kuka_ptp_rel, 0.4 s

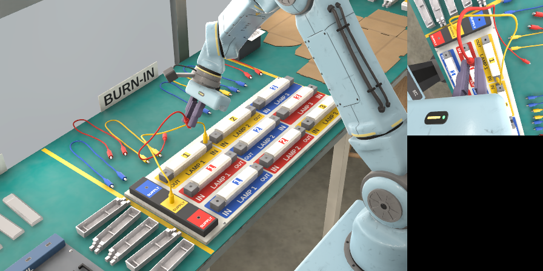R joints 5 32 -8 107 31 65 36, 558 16 977, 9 56 -83, 99 -16 0, 10. Torso joints 518. Base. Camera -180 798 1750, 53 -59 -61, -77 -64 -4

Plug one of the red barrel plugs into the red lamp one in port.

PTP_REL {A1 9.69, A2 8.22, A3 9.87, A4 4.71, A5 8.07, A6 1.84, A7 -19.20}
GRIP(0.3)
